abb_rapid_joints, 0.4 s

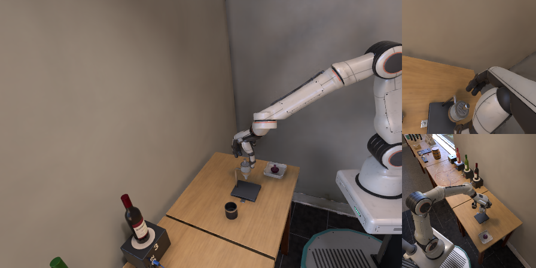R joints 2 8 113 -59 52 71, 609 -121 225, 0 -1 -100, 54 -84 0, 92, tips 21 9 177, 34 123 178, 9 123 178, -14 57 94, -31 55 84. Torso joints 555. Base. Camera 617 761 880, 18 -86 -48, -98 -12 -16
MoveAbsJ [2.4,8.4,113.5,-58.9,52.0,70.7], vmax, fine, tool0;
g_MoveTo 92.4;
Set_thumb [21.1,9.3,176.9];
Set_index [33.6,123.0,178.3];
Set_middle [8.6,122.9,178.2];
Set_ring [-14.0,56.8,94.0];
Set_little [-30.6,55.4,84.3];
Set_torso [555.3];
Set_base [0.0,0.0,0.0];

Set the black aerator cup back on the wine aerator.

MoveAbsJ [1.3,9.1,108.5,-56.3,53.9,63.8], vmax, fine, tool0;
g_MoveTo 92.5;
Set_thumb [21.3,8.7,176.9];
Set_index [33.5,123.3,178.3];
Set_middle [8.5,123.1,178.2];
Set_ring [-14.2,57.5,93.1];
Set_little [-30.3,55.2,84.3];
